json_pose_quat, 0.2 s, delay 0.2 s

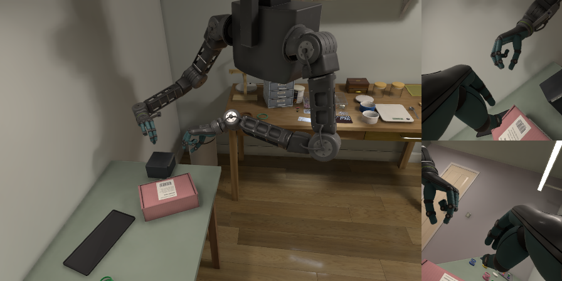R 484 -198 240, 22 76 -61, 20 58 79, 16, tips 15 31 124, 23 62 125, 6 62 125, -10 41 66. L 396 -56 228, 52 -16 -84, -66 55 -51, 9, tips 16 -30 124, 16 -64 125, 6 -44 74, -10 -40 66. Base. Camera 876 829 925, -46 -69 -55, -80 60 -7
{"right": {"position": [0.484, -0.198, 0.240], "rotation": [0.054, 0.137, 0.888, 0.436], "gripper": 0.016, "thumb": [0.015, 0.031, 0.124], "index": [0.023, 0.062, 0.125], "middle": [0.006, 0.062, 0.125], "ring": [-0.010, 0.041, 0.066]}, "left": {"position": [0.396, -0.056, 0.228], "rotation": [0.204, -0.430, 0.857, -0.197], "gripper": 0.009, "thumb": [0.016, -0.030, 0.124], "index": [0.016, -0.064, 0.125], "middle": [0.006, -0.044, 0.074], "ring": [-0.010, -0.040, 0.066]}, "base": [0.000, 0.000, 0.000]}

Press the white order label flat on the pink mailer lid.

{"done": true}
